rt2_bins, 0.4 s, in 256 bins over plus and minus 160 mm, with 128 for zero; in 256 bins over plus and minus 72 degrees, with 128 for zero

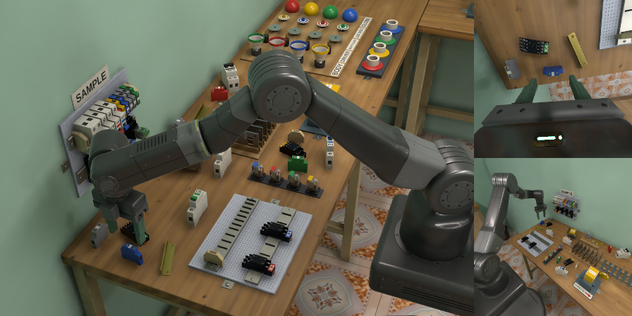R 683 274 91, -1 0 -100, -99 11 1, 66. Base. Camera 62 1037 1058, 32 -71 -63, -92 -39 -3

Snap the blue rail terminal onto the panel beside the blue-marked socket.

0 128 128 121 128 128 128 103 128 128 128
